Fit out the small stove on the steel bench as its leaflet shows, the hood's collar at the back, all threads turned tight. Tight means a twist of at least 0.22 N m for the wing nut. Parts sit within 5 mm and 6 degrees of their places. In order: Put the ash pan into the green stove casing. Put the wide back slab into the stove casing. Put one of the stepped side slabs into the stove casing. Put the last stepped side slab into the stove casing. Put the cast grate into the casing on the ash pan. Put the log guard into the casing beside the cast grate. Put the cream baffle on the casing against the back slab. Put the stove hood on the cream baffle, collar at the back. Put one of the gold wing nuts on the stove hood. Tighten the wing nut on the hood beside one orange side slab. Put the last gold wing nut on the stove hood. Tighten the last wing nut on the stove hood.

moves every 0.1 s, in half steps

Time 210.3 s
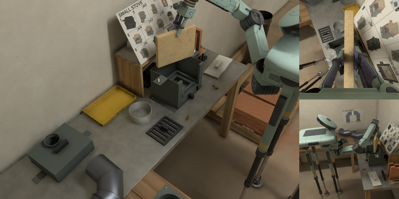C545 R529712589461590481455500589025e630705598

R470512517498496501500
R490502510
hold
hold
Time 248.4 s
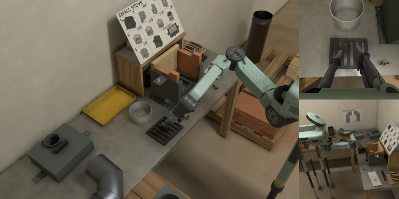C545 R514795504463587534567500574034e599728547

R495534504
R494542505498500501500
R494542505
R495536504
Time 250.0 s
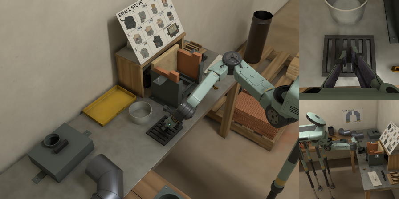C545 R512807505463587533567500574012e597735547

hold
hold
hold
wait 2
R498486501
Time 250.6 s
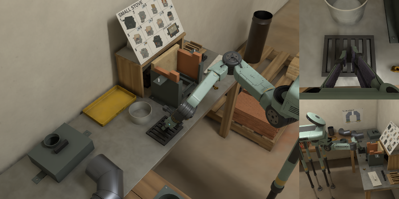C545 R512807505463587533567500574012e597735547

R500470503
R500440503
R500416503
R501392509
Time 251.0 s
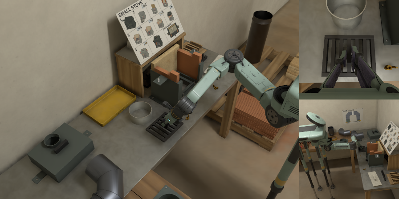C545 R512798506463587533567500574012e599730547

R502384516
R503384525
R501386529
R505382534
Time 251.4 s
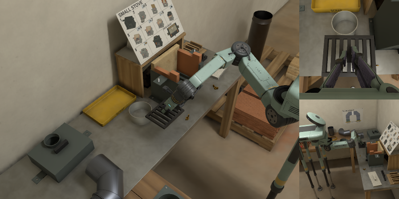C545 R512775511464587532567500574012e605719547

R506386532501498502500
R507386537
R511386542e528478502
R516394545e523500508
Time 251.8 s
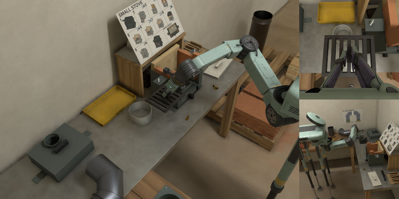C545 R514753518463587532566500575012e611712547

R521406552
R522428553
R527442557
R536464566
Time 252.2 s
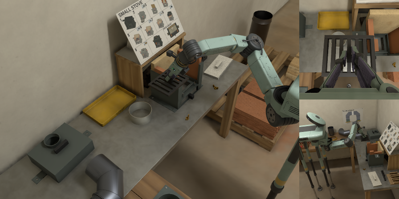C545 R518738529463587532566501575012e618711549

R542476581501500502500
R547484592
R549484601
R547490602
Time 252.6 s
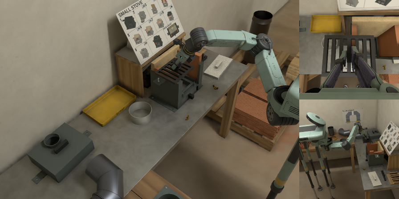C545 R528735548462587532566501575012e632714552

R541496604500498500500
R537502604
R529508600e538516504
R518514589e525514504
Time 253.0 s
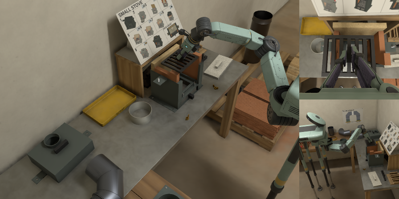C545 R535736570462587531565501576012e641719554

R509520573503500500500
R500526547
R498534524
R498552507
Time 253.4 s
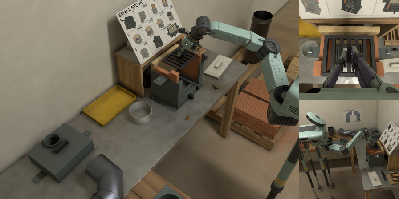C545 R536743582462587532565500576012e643723555

R497570500
R497584500
R497586500
R500582500
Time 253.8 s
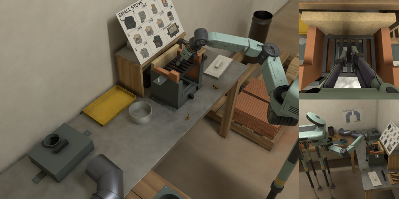C545 R535761582462587532565500576012e645732557

R500582500
R498582501
R498574501
R499556498
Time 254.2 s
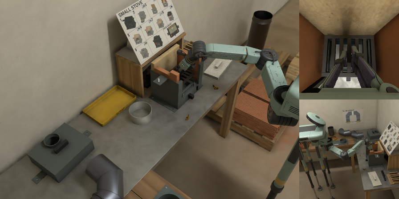C545 R534779583462587532565500576012e646741558

R500534497
R502510499
hold
R502492499
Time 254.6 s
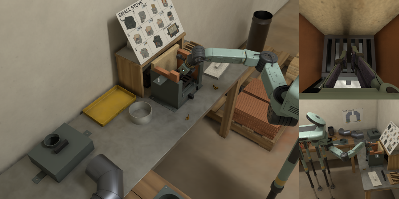C545 R534785583462587532565500576012e647744558

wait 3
R502490499
hold
hold
R502492496
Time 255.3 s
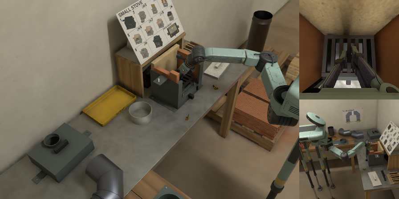C545 R534784583462587532565500576012e647744558

hold
R502492499
R502496499501500502500
R499504498
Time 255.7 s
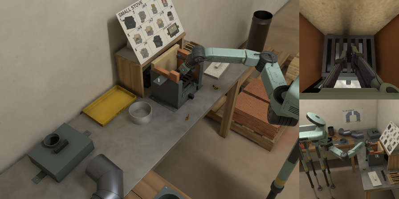C545 R534785583462587532565500576012e647744558

R500512497
R500518497
R502520499501502502500
R502520499
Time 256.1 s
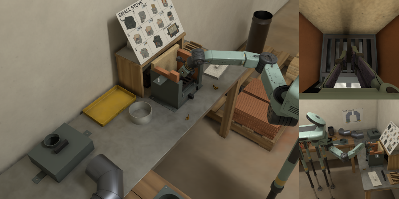C545 R534789583462587532565500576012e647746558

R502518499
R500514497
R502506499
hold
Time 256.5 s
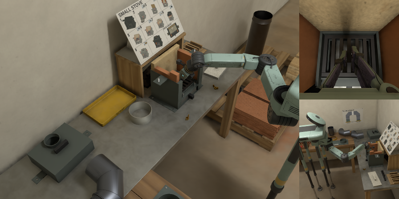C545 R534794583462587532565500576012e647748558

hold
R502500499500500500510
R502500499500500500509
hold
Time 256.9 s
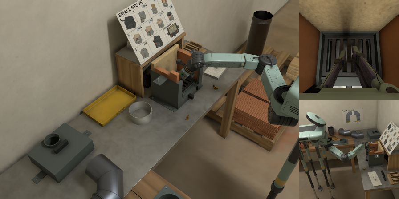C545 R534793583462587532565500576020e647748558

hold
hold
hold
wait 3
R500502500
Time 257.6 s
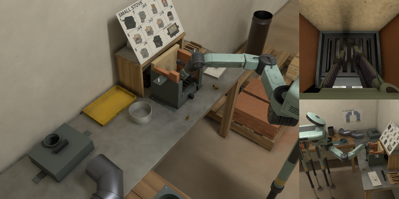C545 R534794583462587532565500576021e647749558

hold
R498502501
hold
hold
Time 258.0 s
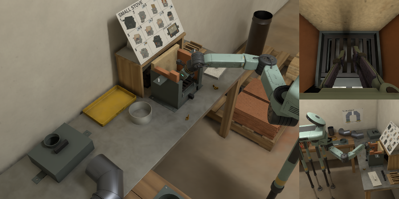C545 R534794583462587532565500576021e647749558

R502486499
R505470496
R508452494
R510442493
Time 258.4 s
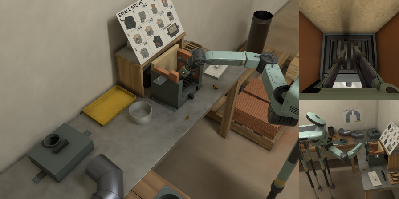C545 R535787582462586533565500576021e648746558

R516450491
R527466486
R539484476
R557494466
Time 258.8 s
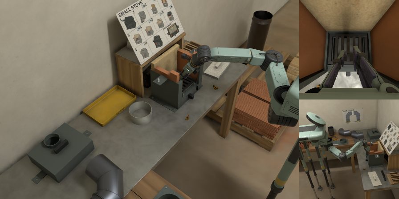C545 R541781578462586533565500576021e653742557

R578500461
R595504460
R600506471e599518472
R594508486e590524467
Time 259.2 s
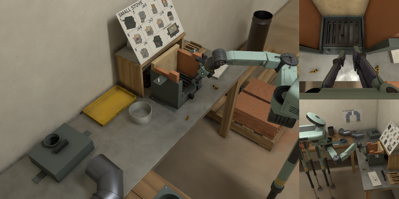C545 R561781571461586533565500576021e671744552

R584510506e577522466
R573510526499500498540e565516467
R569510554499500498540e556516469
R566508573499500498540e546512471
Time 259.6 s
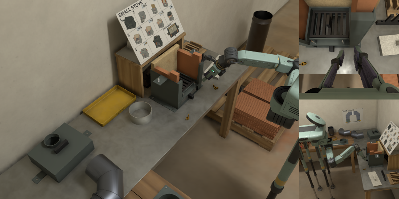C545 R576783578462586533565500576031e686748545

R559508591499500498540
R549506601500500500540
R537504609500500500540
R529500610500500500540
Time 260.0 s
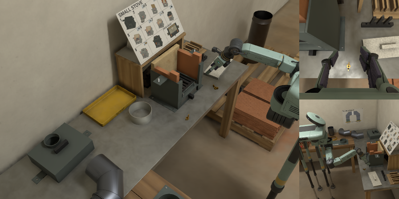C545 R586784599462587532565501576066e690750542

R521500613502500499540
R511502613503500500538
R502506618
R492510615
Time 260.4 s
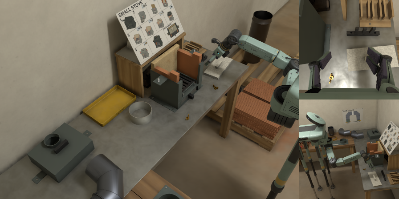C545 R588785623462587531565501576101e682750547

R480516611
R471520606
R462524597
R459524587
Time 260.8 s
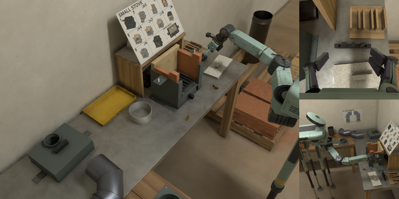C545 R582790645461587531564501576108e664749554

R466520562
R477512537
R487504517
R493500508
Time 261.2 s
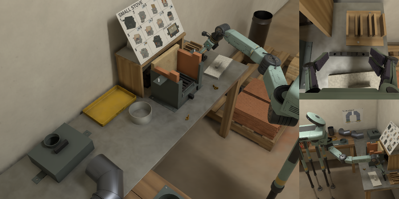C545 R578792652462587532565501576108e652749557

hold
hold
hold
hold
R500508500
